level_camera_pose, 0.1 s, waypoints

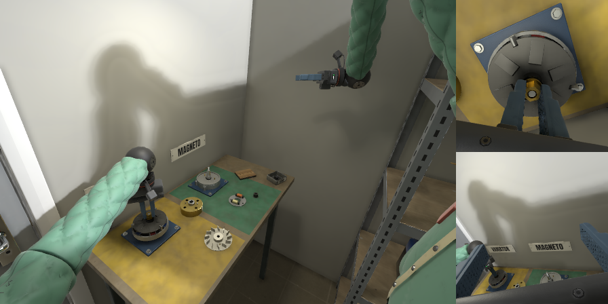R 294 106 902, -99 7 15, 16 14 98, 110. L -254 534 577, 0 100 0, -93 0 -36, 16. Base. Camera 624, 2 44 90, 100 -4 0
R573526475401507515516514598110 L437634394500600500407500464016 B500500500

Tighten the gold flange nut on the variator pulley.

L436633394500600500406500535000 B499500500
